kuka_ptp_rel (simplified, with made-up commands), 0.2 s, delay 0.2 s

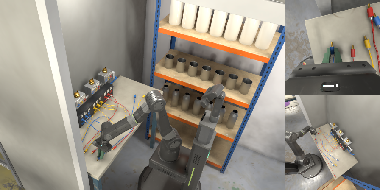R joints -47 28 89 18 46 -46, 424 366 815, 5 37 -93, 99 -13 0, 12. Torso joints 265. Base. Camera -249 1150 2256, 33 -68 -66, -88 -47 4

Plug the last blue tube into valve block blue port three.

PTP_REL {A1 0.23, A2 -1.72, A3 -0.87, A4 -0.58, A5 2.54, A6 0.73}
GRIP(0.2)
